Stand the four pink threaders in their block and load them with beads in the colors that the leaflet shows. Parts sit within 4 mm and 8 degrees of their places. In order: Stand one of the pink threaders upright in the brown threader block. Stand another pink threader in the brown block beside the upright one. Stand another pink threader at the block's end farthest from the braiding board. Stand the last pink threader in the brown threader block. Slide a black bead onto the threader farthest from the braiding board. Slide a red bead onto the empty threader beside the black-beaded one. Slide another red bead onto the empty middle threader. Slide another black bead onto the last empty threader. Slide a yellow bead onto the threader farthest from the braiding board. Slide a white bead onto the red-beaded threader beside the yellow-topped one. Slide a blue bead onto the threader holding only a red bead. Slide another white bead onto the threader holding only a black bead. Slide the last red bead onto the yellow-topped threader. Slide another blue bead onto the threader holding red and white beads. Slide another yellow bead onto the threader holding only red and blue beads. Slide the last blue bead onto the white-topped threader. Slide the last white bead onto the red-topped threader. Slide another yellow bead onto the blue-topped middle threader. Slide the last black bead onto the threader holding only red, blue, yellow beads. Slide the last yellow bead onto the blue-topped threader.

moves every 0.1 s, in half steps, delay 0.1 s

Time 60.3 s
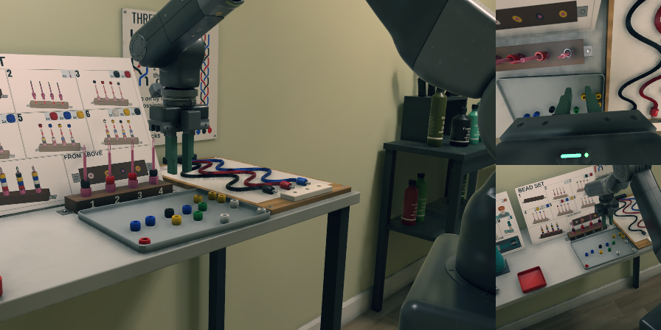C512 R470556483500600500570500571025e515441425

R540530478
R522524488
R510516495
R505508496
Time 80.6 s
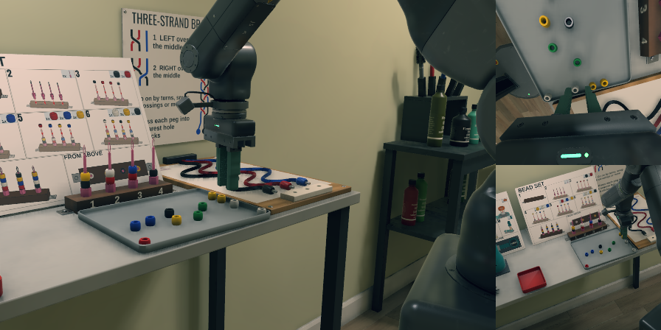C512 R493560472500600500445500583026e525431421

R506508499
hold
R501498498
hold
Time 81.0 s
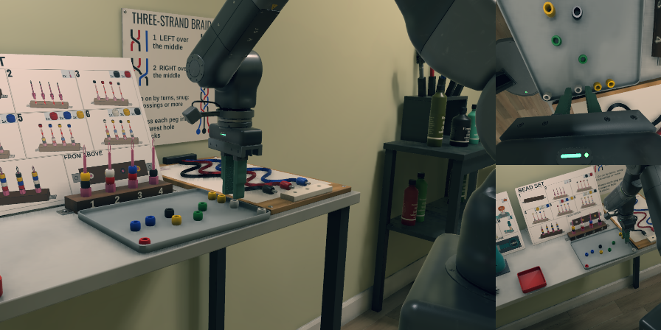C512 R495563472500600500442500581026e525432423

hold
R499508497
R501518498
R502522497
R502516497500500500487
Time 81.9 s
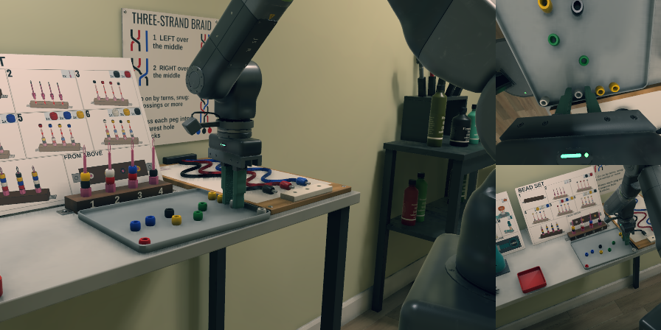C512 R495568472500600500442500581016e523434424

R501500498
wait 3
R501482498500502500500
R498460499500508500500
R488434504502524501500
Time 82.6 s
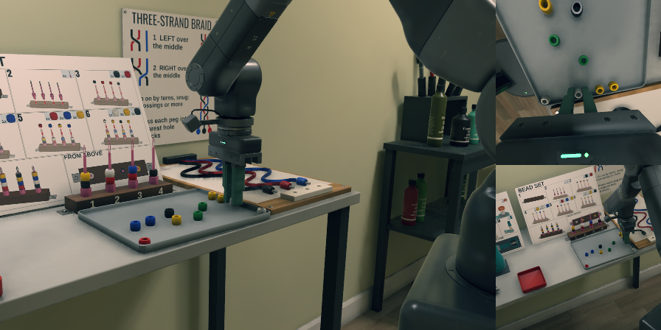C512 R495566472500600500443500582016e523434424

R476418511500540500500
R458414521500550500500
R443422530500552500500
R429436538500552500500
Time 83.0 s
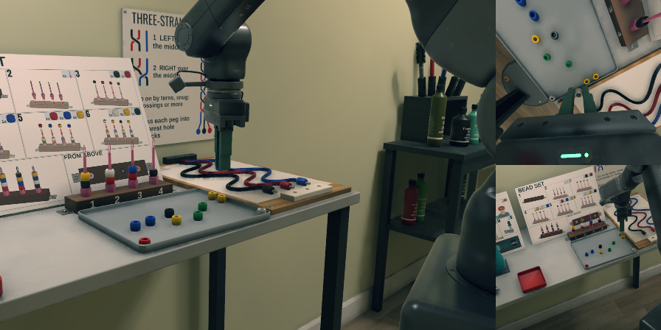C512 R488549475500600500471500596016e527428419

R419448541500554500500
R416460544500554500500
R413470547499554502500
R412480546501552503500
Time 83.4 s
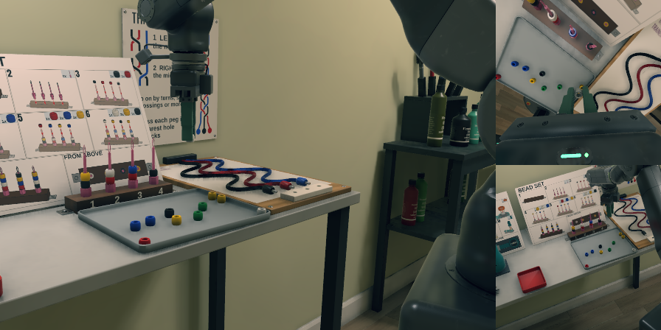C512 R470538485501600500511500599016e522433421

R417488542502546501500
R439498530500532500500
R462506519500518500500
R483506508
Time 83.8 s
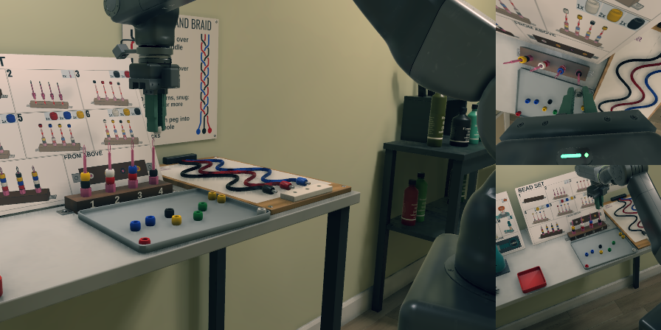C512 R454537493501600499540500592016e512445427

R496504502
hold
hold
hold
R501508498
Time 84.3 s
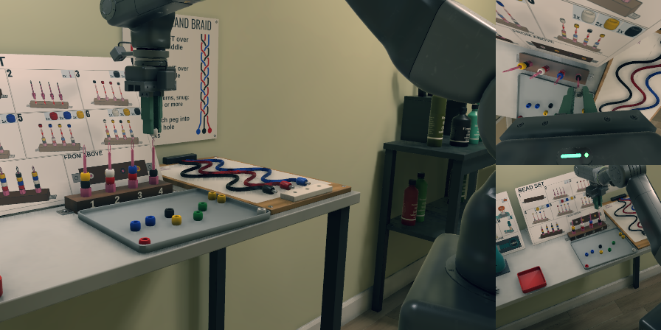C512 R453538494500600500541500591016e510448428

R501520498
R501528498
R501532498
R501542498
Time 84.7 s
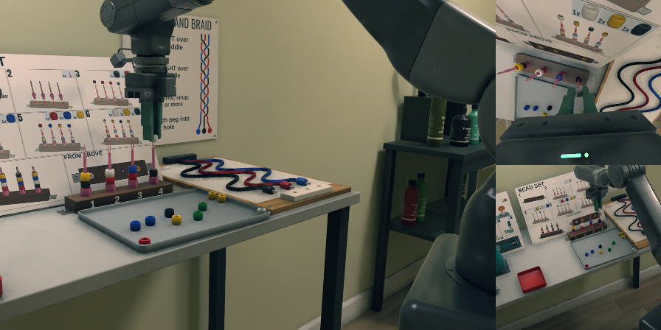C512 R453542494501600500541500591016e509450428

R501552498
R501548498
R501534498502500501510
R502520497
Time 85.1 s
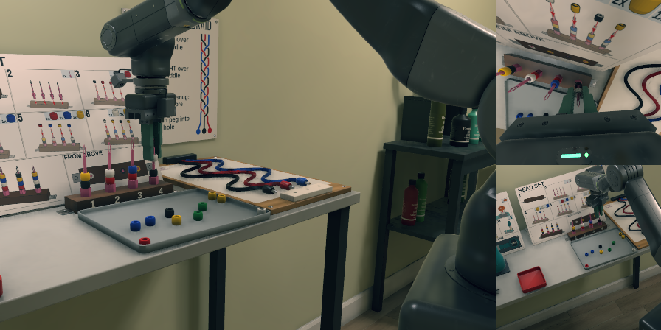C512 R453552494501600500541500591016e507454430

R502510497
hold
hold
hold
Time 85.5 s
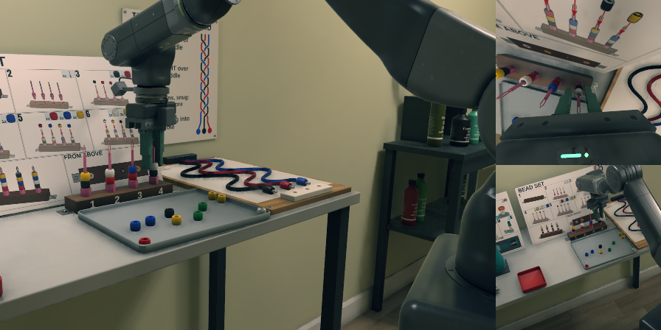C512 R453555494500600500541500591026e506455430

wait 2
R511486493
R522472481
R529456454500494500500
R529450428500490500500
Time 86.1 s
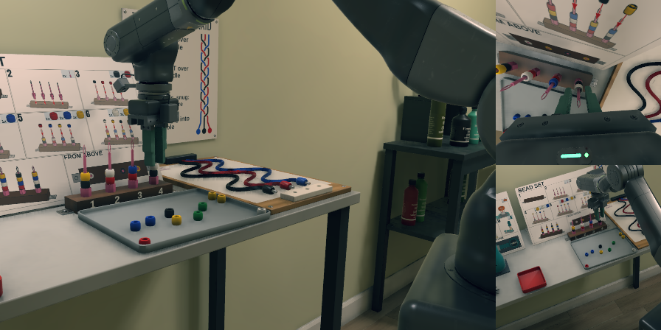C512 R455553493500600500541500591026e508451429

R526452410500488500500
R521462400498488499500
R517474395498486499500
R514484393500486500500
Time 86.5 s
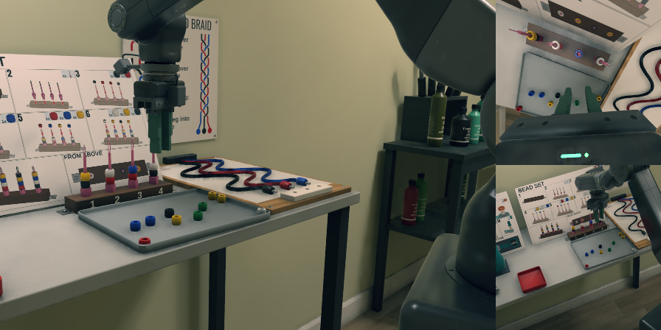C512 R461543475500600500533500594026e515436417

R512494392500488500500
R510502390498488499500
R509514392498486499500
R508524394500486500500
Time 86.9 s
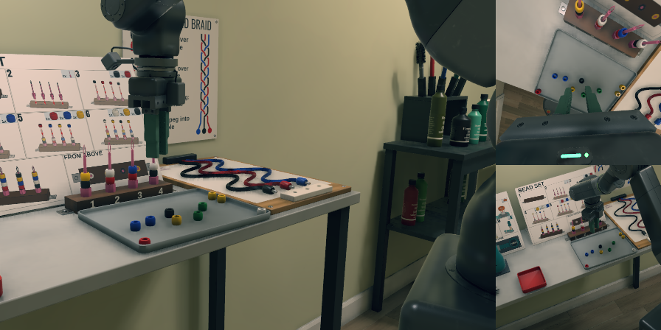C512 R463542451500600500524500597026e519426404

R508536398500488500500
R506546404499488502500
R504558415497488501500
R503564428498488499500
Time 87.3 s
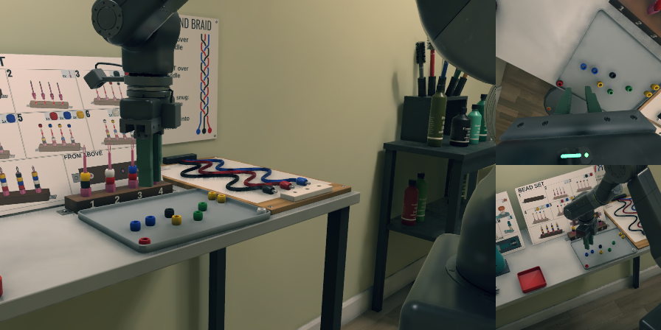C512 R464550429500600501514499599026e518424393

R504556453500492500500
R503540476
R503522492
R501510498
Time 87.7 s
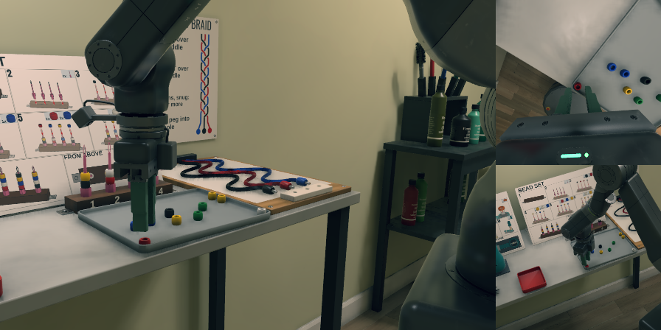C512 R465562418500600500508500600026e512428389

R502502501
hold
hold
hold
R502508501500500500495
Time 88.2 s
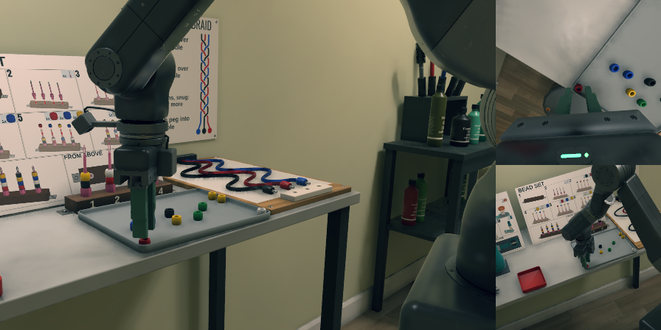C512 R465563418500600500508500600026e511429390

R503516499
R502514501
R502506504
R503500507
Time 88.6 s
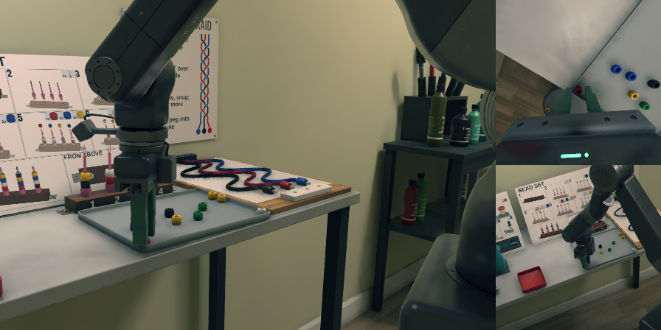C512 R465566418500600500508500600021e509430390

R504500509
R503500514
R502500515
R502498515
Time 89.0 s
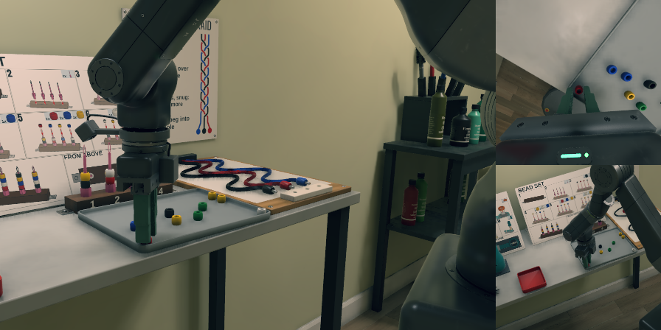C512 R465566420500600500508500600021e509431392

R503498514
R502500511
R503502507
R503506502
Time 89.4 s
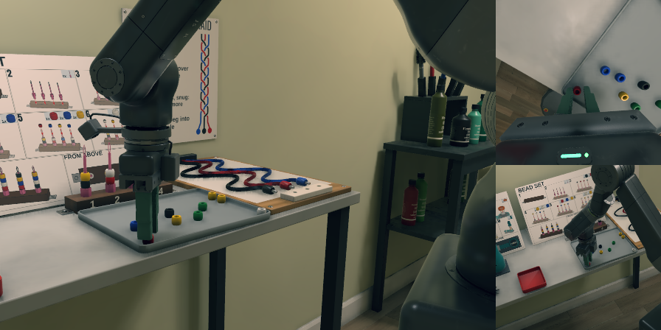C512 R465566423500600500508500600021e509431393

R503510499500500500492
R501508498
R501504498
hold
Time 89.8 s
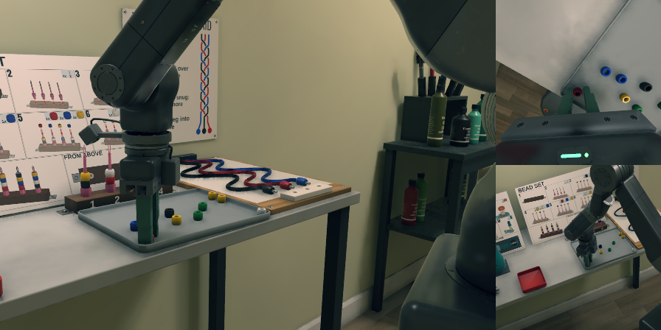C512 R465568423500600500508500600019e508432394

hold
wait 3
R499482502
R494462510500502500500
R476446530500508500500
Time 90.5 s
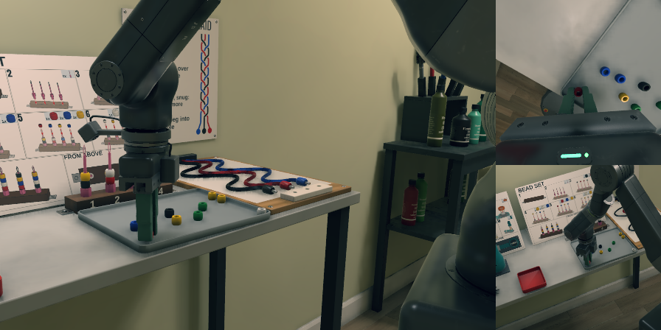C512 R465566424500600500508500600016e508432394

R459440550500514500500
R447440566500516500500
R440444573500516500500
R437448576500518500500
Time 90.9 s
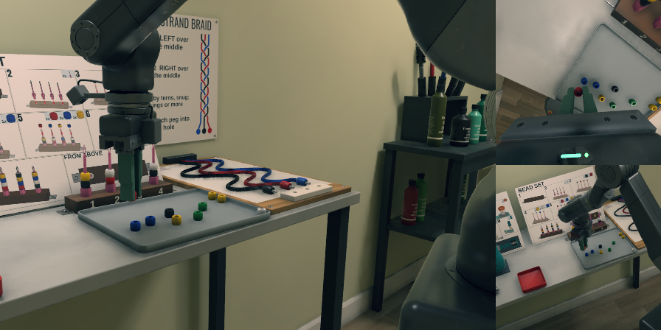C512 R455553435500600500518500598016e511430397

R436452575500518500500
R436456575502518501500
R435458577502518501500
R435460577500518500500
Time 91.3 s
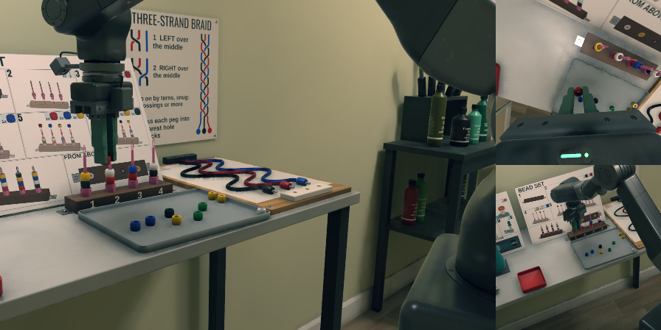C512 R440543452500600500532500595016e507437404

R441468571500516500500
R456480555501510503500
R471492534501504503500
R488498516
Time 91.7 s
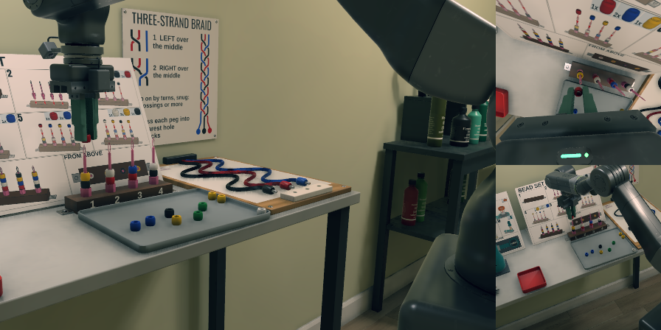C512 R428537466500600500541500591016e500448412

R495502504
hold
hold
hold
R503510499
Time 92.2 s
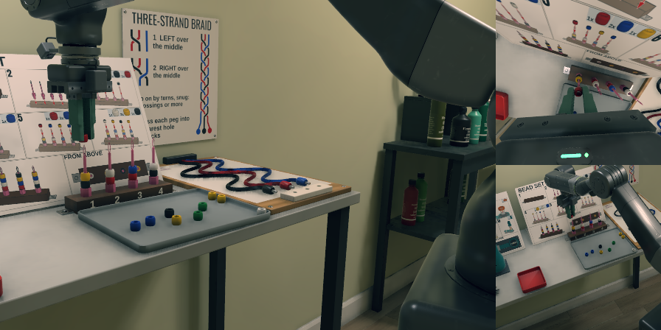C512 R427538467500600500541500591016e498451413

R504524498
R503538499
R503542499
R503544499
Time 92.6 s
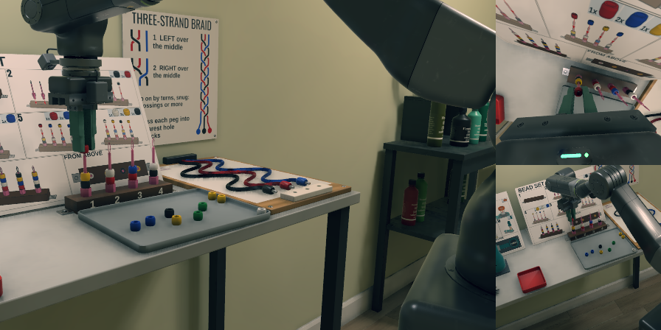C512 R427544467500600500541500591016e497453414

R503540499500502500509
R501526498
R501512498
hold
